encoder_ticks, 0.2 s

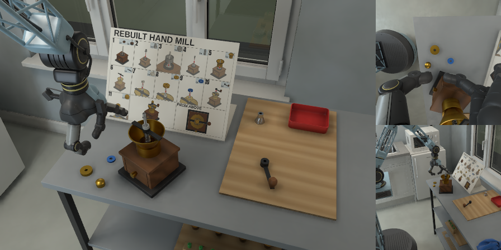R joints -17 29 -4 113 4 38 11, 645 143 123, 1 1 -100, 100 -2 1, 22, tips 0 -25 158, 30 124 157, 0 21 160, -30 124 157. Torso joints 521. Base. Camera 107 -351 769, 70 28 -66, 35 -94 -3
1852,2380,1998,3331,2092,2475,2176,22,0,-25,158,30,124,157,0,21,160,-30,124,157,521,0,0,2048

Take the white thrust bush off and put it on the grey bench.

1871,2349,1976,3305,2095,2540,2194,19,0,-24,157,30,125,157,0,19,159,-30,125,157,521,0,0,2048
